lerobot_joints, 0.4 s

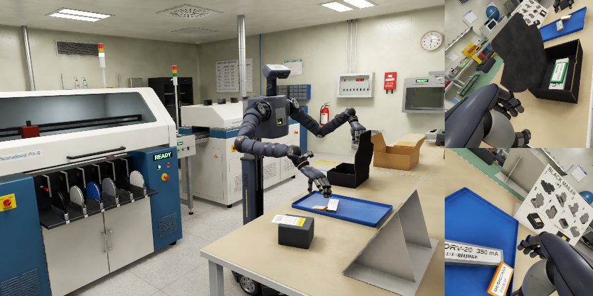R joints 30 59 -27 75 51 -44 17, 621 -536 935, 17 -3 -99, 96 -20 17, 83, tips 15 -2 124, 21 95 126, 4 95 125, -13 96 122, -28 97 106. L joints 28 45 -10 110 70 -80 -16, 527 255 1042, 10 -10 -99, -71 70 -14, 30, tips 15 -24 124, 21 -69 125, 4 -70 125, -12 -69 122, -28 -72 109. Torso joints 761. Base. Camera 1191 -1885 1428, -63 75 -19, 77 64 -3
{"right_j1.pos": 30.3, "right_j2.pos": 59.2, "right_j3.pos": -26.5, "right_j4.pos": 74.9, "right_j5.pos": 50.8, "right_j6.pos": -44.4, "right_j7.pos": 16.7, "right_grip.pos": 86, "right_thumb_x.pos": 14.7, "right_thumb_y.pos": -2.2, "right_thumb_z.pos": 124.5, "right_index_x.pos": 21.4, "right_index_y.pos": 95.3, "right_index_z.pos": 125.6, "right_middle_x.pos": 3.9, "right_middle_y.pos": 95.3, "right_middle_z.pos": 124.9, "right_ring_x.pos": -12.8, "right_ring_y.pos": 95.6, "right_ring_z.pos": 121.7, "right_little_x.pos": -28.2, "right_little_y.pos": 96.6, "right_little_z.pos": 106.3, "left_j1.pos": 27.8, "left_j2.pos": 44.9, "left_j3.pos": -10.1, "left_j4.pos": 110.1, "left_j5.pos": 69.9, "left_j6.pos": -80.1, "left_j7.pos": -16.3, "left_grip.pos": 31, "left_thumb_x.pos": 15.2, "left_thumb_y.pos": -24.2, "left_thumb_z.pos": 124.4, "left_index_x.pos": 20.8, "left_index_y.pos": -69.0, "left_index_z.pos": 125.0, "left_middle_x.pos": 4.0, "left_middle_y.pos": -69.9, "left_middle_z.pos": 125.5, "left_ring_x.pos": -12.0, "left_ring_y.pos": -69.4, "left_ring_z.pos": 121.6, "left_little_x.pos": -27.7, "left_little_y.pos": -71.9, "left_little_z.pos": 109.3, "t1.pos": 761.4, "forward.pos": 0.0, "left.pos": 0.0, "turn_left.pos": 0.0}

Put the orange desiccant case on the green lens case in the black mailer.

{"right_j1.pos": 30.3, "right_j2.pos": 58.9, "right_j3.pos": -26.6, "right_j4.pos": 74.9, "right_j5.pos": 50.3, "right_j6.pos": -44.5, "right_j7.pos": 17.0, "right_grip.pos": 86, "right_thumb_x.pos": 14.8, "right_thumb_y.pos": -2.5, "right_thumb_z.pos": 124.4, "right_index_x.pos": 21.4, "right_index_y.pos": 95.2, "right_index_z.pos": 125.6, "right_middle_x.pos": 3.9, "right_middle_y.pos": 95.4, "right_middle_z.pos": 124.9, "right_ring_x.pos": -12.8, "right_ring_y.pos": 95.8, "right_ring_z.pos": 121.7, "right_little_x.pos": -27.8, "right_little_y.pos": 97.3, "right_little_z.pos": 105.8, "left_j1.pos": 27.8, "left_j2.pos": 44.9, "left_j3.pos": -10.1, "left_j4.pos": 110.1, "left_j5.pos": 69.9, "left_j6.pos": -80.1, "left_j7.pos": -16.3, "left_grip.pos": 31, "left_thumb_x.pos": 15.1, "left_thumb_y.pos": -24.2, "left_thumb_z.pos": 124.4, "left_index_x.pos": 20.8, "left_index_y.pos": -69.4, "left_index_z.pos": 125.4, "left_middle_x.pos": 4.1, "left_middle_y.pos": -69.9, "left_middle_z.pos": 125.4, "left_ring_x.pos": -12.0, "left_ring_y.pos": -69.7, "left_ring_z.pos": 120.8, "left_little_x.pos": -27.8, "left_little_y.pos": -72.0, "left_little_z.pos": 109.4, "t1.pos": 761.4, "forward.pos": 0.0, "left.pos": 0.0, "turn_left.pos": 0.0}
